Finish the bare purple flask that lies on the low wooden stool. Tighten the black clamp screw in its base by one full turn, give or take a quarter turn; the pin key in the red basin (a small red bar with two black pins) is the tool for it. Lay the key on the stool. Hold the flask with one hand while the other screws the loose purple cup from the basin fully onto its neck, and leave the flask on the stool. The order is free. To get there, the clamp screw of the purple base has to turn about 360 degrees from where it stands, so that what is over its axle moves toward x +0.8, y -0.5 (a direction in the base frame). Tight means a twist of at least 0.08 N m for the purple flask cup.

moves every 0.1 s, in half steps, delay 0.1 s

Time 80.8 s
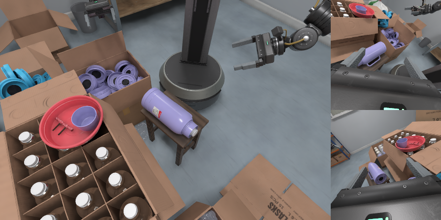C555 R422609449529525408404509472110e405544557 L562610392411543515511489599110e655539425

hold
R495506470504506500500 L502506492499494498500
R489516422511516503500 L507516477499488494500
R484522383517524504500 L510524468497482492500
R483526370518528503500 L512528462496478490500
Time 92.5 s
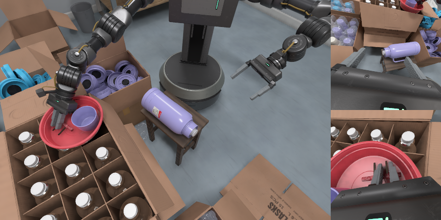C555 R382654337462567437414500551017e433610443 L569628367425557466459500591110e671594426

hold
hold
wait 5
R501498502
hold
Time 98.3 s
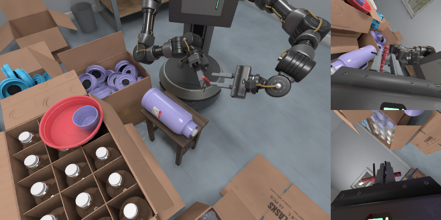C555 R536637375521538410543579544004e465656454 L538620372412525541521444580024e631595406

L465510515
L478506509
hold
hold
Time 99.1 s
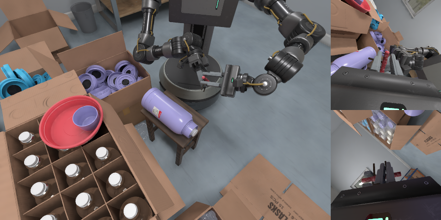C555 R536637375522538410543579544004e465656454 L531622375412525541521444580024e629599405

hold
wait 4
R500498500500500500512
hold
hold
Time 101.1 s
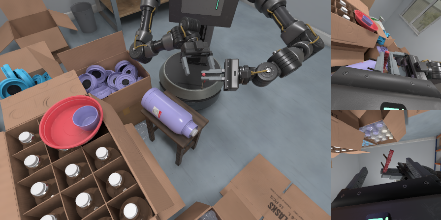C555 R532624384519539410596509525109e462648448 L530617373402514511503451587012e643615412

R492466495521546402500 L496472493494464518500
R491466494521546402500 L497474492493464516500
R491466494520548403500 L499474494493462516500
R491466494520548403500 L499476494492462517500
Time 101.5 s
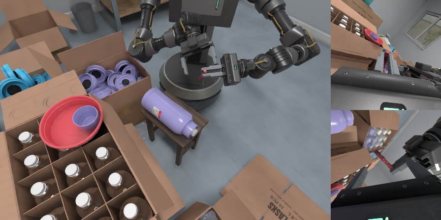C555 R530618383517540410584446492109e463642444 L529612372401503486487454588012e648624417

R491466494520548403500 L499476494492462517500
R493474497517538421500 L499480494494470513500
R496484498509522454500 L501488497
hold
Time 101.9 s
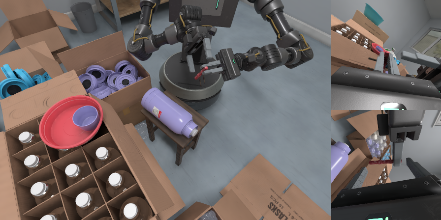C555 R529612381515541410531412465109e463634439 L529607370407492463470456585012e648632421

R500500500
hold
R500500500
R499502494500500500500
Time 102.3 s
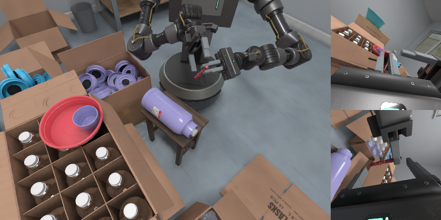C555 R529611381515541410524410463109e463634439 L529607370408490461469456584012e648633421

R498506485501500497500
R499510479502500496500
R500512477501500494500
R500512474
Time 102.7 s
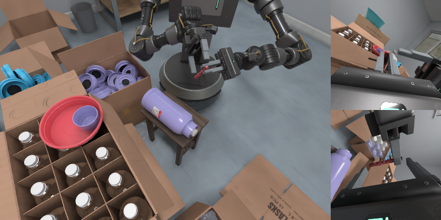C555 R529612379515541410523410462109e466637440 L529607370408491462469456584012e648633421

R501514471
R504514469
R505514471
R505508481
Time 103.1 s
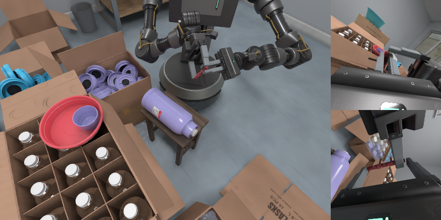C555 R529615374516542410521410462109e473644443 L529607370408491462469456584012e648633421

hold
hold
hold
hold
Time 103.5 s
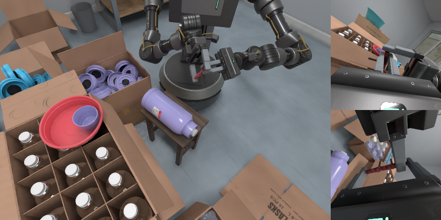C555 R529616371516541410521410462109e476646444 L529607370408491462469456584012e648633421

R500500500500500500460
R500500500500500500460
R500500500500500500460
R500500500500500500490
R500498500500500500490
R500498500500500500490
hold
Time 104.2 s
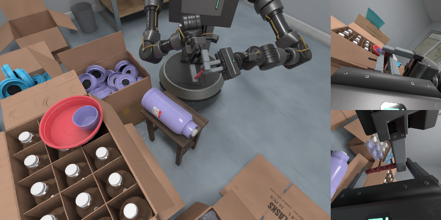C555 R529616371516541410521410462105e476646444 L529607370408490462469456584012e648633421

hold
R500500500
hold
hold
L498500501500500500512
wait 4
